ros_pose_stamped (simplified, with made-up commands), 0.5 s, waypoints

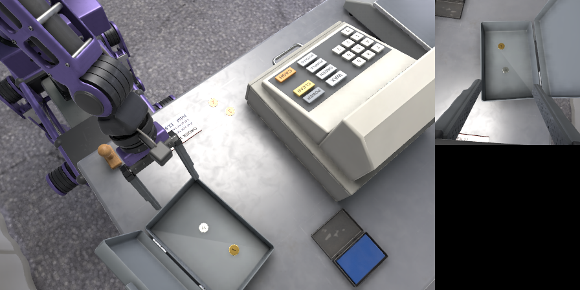R 582 47 189, 50 2 -86, 4 -100 0, 80. Camera 728 27 766, -27 23 -94, 61 79 1
pose: {position: {x: 0.5817, y: 0.0471, z: 0.1893}, orientation: {x: -0.965, y: -0.020, z: -0.261, w: 0.005}}
gripper: {position: 0.0795}

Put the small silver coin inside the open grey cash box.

finished: true
